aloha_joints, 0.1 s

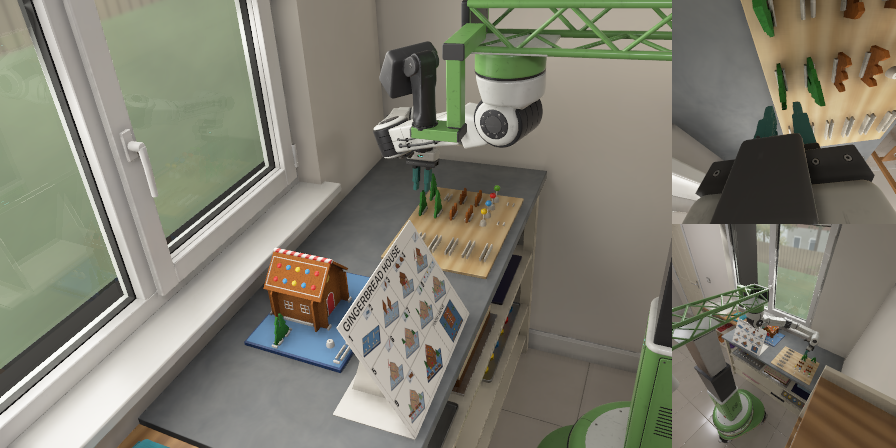R joints 15 68 90 60 -69 -90 12, 693 -402 106, 0 19 -98, -100 -1 0, 26. Torso joints 601. Base. Camera 37 1234 1052, 45 -73 -52, -88 -46 -11
[0.265, 1.188, 1.577, 1.052, -1.199, -1.570, 0.205, 0.27, 0.601, 0.000, 0.000, 0.000]

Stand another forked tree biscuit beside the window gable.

[0.279, 1.156, 1.581, 1.010, -1.176, -1.538, 0.223, 0.27, 0.601, 0.000, 0.000, 0.000]
